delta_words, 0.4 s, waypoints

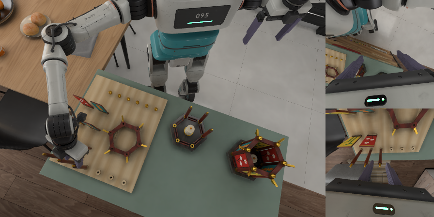R -301 763 50, -18 94 -29, 85 0 -52, 46. L 422 589 504, 0 100 0, 99 0 16, 128. Base. Camera 1772, 5 94 33, 100 -5 0

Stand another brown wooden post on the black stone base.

R left 3 down 26 near 8 tipaway 0 close 5
